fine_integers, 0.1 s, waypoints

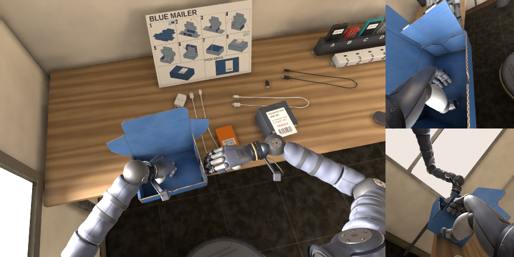R 428 -76 880, 9 68 -73, 9 72 68, 45, tips 15 16 124, 21 77 125, 4 77 126, -12 78 122, -28 80 109. L 483 95 822, -8 16 -98, -42 89 18, 47, tips 15 -16 125, 21 -78 125, 4 -78 125, -12 -78 121, -28 -80 109. Base. Camera 189 93 1777, 42 -16 -89, -37 -93 -1
42818,-7628,87984,1737,28711,11353,4532,1501,1649,12409,2056,7676,12519,351,7688,12562,-1247,7807,12175,-2789,8013,10888,48303,9456,82231,6774,-30164,-2679,4671,1482,-1604,12467,2087,-7756,12492,440,-7793,12491,-1247,-7842,12131,-2797,-8002,10895,0,0,0

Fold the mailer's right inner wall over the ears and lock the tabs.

44279,-4208,88583,1572,29405,9853,4705,1518,1677,12411,2074,7813,12560,347,7822,12579,-1249,7811,12171,-2782,7998,10889,48218,9946,80901,6710,-30053,-3128,5278,1511,-1582,12420,2093,-8790,12649,444,-7800,12487,-1246,-7847,12128,-2783,-7903,10949,1,-7,2
